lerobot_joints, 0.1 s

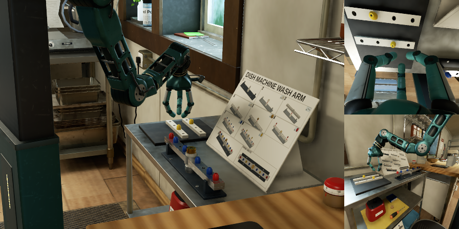R joints -21 20 95 20 -80 152, 494 202 99, 0 0 -100, -61 -80 1, 25, tips 0 -21 152, 18 11 153, -18 10 152. Torso joints 776. Base. Camera -440 -1240 621, 51 81 -29, 85 -53 1
{"j1.pos": -21.5, "j2.pos": 19.7, "j3.pos": 95.5, "j4.pos": 19.7, "j5.pos": -80.5, "j6.pos": 151.6, "grip.pos": 17, "thumb_x.pos": 0.0, "thumb_y.pos": -21.1, "thumb_z.pos": 152.4, "index_x.pos": 18.3, "index_y.pos": 10.5, "index_z.pos": 152.5, "middle_x.pos": -17.8, "middle_y.pos": 10.3, "middle_z.pos": 152.0, "t1.pos": 775.6, "forward.pos": 0.0, "left.pos": 0.0, "turn_left.pos": 0.0}

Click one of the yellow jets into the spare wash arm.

{"j1.pos": -23.3, "j2.pos": 21.8, "j3.pos": 87.2, "j4.pos": 19.3, "j5.pos": -73.4, "j6.pos": 151.0, "grip.pos": 17, "thumb_x.pos": 0.0, "thumb_y.pos": -20.6, "thumb_z.pos": 152.0, "index_x.pos": 18.0, "index_y.pos": 10.5, "index_z.pos": 152.2, "middle_x.pos": -17.8, "middle_y.pos": 10.4, "middle_z.pos": 151.9, "t1.pos": 775.5, "forward.pos": 0.0, "left.pos": 0.0, "turn_left.pos": 0.0}
